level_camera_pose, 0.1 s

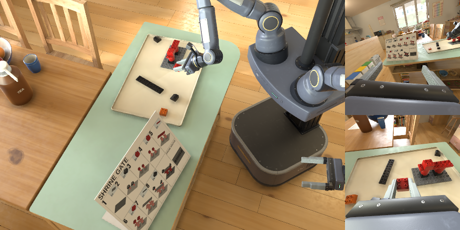R -71 1391 1205, -73 60 31, 39 0 92, 31. L 379 1235 560, -97 16 18, 23 33 92, 110. Base. Camera 2220, -6 83 55, 100 7 0
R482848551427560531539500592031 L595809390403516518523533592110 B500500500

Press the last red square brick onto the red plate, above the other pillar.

R481845564426560530537499593000
